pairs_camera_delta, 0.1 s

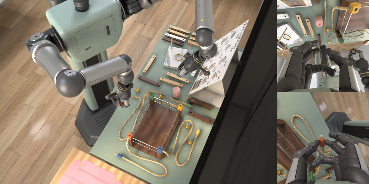R -90 54 1515, -14 54 83, -61 -71 35, 12, tips 0 -17 147, 23 24 147, 0 12 147, -23 -21 97. L 212 -98 1476, -38 36 85, -56 64 -52, 15, tips 0 16 145, 23 -19 146, 0 -16 147, -23 22 98. Base. Camera 1442, -6 -52 -85

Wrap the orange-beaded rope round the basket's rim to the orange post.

R: position x=+21 y=-54 z=-28 rotation rx=+1.7 ry=+3.3 rz=+19.6 grip=-12 thumb thumb_x=+0 thumb_y=+4 thumb_z=-1 index index_x=+0 index_y=+0 index_z=+0 middle middle_x=+0 middle_y=-7 middle_z=-3 ring ring_x=+0 ring_y=+0 ring_z=+0 | L: position x=-1 y=+0 z=-1 grip=+1 thumb thumb_x=+0 thumb_y=+0 thumb_z=+0 index index_x=+0 index_y=+0 index_z=+0 middle middle_x=+0 middle_y=+0 middle_z=+0 ring ring_x=+0 ring_y=+0 ring_z=+1 | base forward=+0 left=+0 turn_left=+0.0
